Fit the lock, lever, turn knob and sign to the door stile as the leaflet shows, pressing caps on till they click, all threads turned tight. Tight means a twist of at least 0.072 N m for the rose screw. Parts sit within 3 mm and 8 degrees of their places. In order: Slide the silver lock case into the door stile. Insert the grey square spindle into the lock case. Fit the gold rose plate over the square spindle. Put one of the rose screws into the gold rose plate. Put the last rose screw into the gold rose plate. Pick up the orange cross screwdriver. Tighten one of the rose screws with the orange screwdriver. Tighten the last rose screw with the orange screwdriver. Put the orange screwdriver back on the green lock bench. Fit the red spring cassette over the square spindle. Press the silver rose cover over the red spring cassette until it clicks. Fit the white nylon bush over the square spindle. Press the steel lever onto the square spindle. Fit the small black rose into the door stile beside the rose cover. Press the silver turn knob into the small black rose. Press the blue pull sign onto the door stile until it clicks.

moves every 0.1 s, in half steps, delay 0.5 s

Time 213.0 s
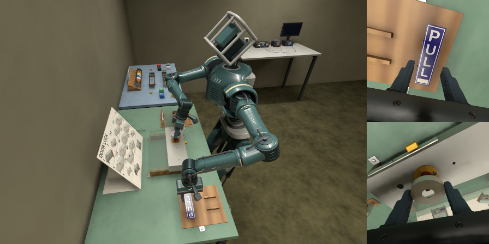C537 R486691476473596503490500401056e482636546 L505710378500600500401500487047e576628380

R500512500
R500512500
R500510500
R500510500
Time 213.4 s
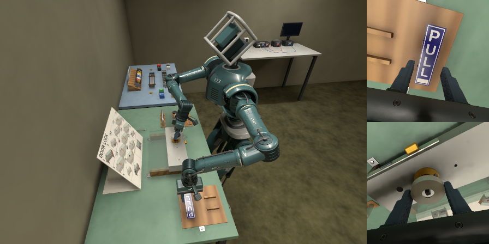C537 R486693476473596503490500401056e482637546 L505710378500600500401500487047e576628380

R500510500
R500512500
R500512500
R500510500
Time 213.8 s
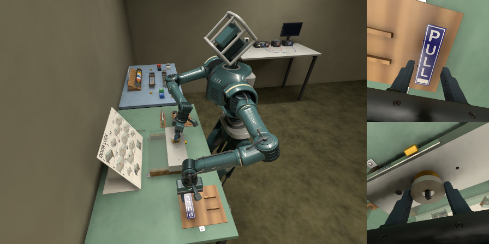C537 R486696476473596503490500401056e482638546 L505710378500600500401500487047e576628380

R500510500
R500510500
R500510500
R500510500
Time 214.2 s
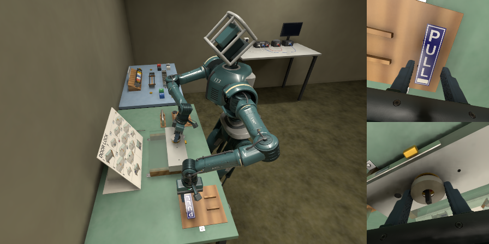C537 R486698476473596503490500401056e482639546 L505710378500600500401500487047e576628380

R500500500
hold
hold
hold
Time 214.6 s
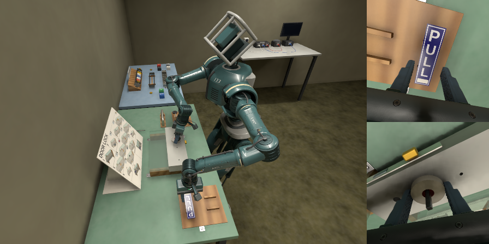C537 R486701476473596503490500401056e482640546 L505710378500600500401500487047e576628380

hold
hold
R500502500
R500506500
